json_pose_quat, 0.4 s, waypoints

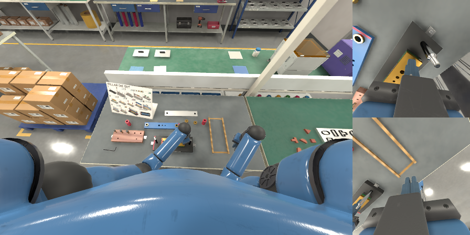R 318 -382 177, 1 0 -100, -57 -82 0, 5. L 381 -48 83, 0 0 -100, -91 -42 0, 0. Base. Head 0 60. Camera 98 0 928, 50 0 -87, 0 -100 0
{"right": {"position": [0.318, -0.382, 0.177], "rotation": [0.001, -0.954, 0.301, -0.004], "gripper": 0.005}, "left": {"position": [0.381, -0.048, 0.083], "rotation": [0.002, 0.842, -0.539, -0.001], "gripper": 0.000}, "base": [0.000, 0.000, 0.000], "head": [0.002, 1.048]}

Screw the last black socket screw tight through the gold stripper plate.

{"right": {"position": [0.317, -0.382, 0.178], "gripper": 0.007}, "left": {"position": [0.380, -0.049, 0.084], "rotation": [0.001, 0.846, -0.533, 0.001], "gripper": 0.022}, "base": [0.000, 0.000, 0.001], "head": [0.011, 1.047]}
